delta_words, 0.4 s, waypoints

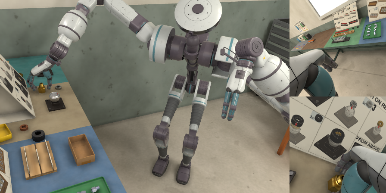R -544 841 1414, 0 100 0, -97 0 -23, 57, tips 22 19 154, 33 97 155, 9 97 155. L 396 594 949, 0 100 0, 34 0 94, 119, tips 21 14 152, 30 -130 154, 6 -130 154. Base. Camera 1675, 4 52 85, 100 -8 0

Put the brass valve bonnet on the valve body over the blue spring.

R down 4 close 2t500500500i500499500m500499500 L right 0 B500500500
